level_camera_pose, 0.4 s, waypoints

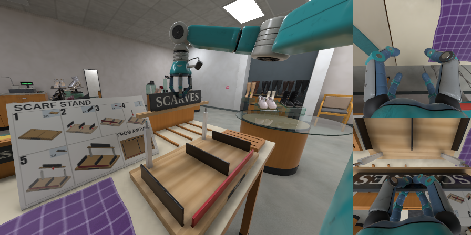R 16 44 492, 0 100 0, -100 0 3, 7, tips 0 -10 122, 11 0 122, 0 11 123, -11 0 122. L -448 89 -82, 0 100 0, 6 0 100, 70, tips 0 42 123, 42 0 123, 0 -42 123, -42 0 123. Base. Head -42 16. Camera 320, 0 27 96, 100 0 0
R504511373500600500400500503007t500500500i500500500m500500500r500500500 L388522229500600500506500600070t500500500i500500500m500500500r500500500 B500500500 E500500

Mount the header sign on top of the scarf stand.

R504511374500600501400500503000t500528477i462500460m500461461r539500461 Lr499500500 E500501
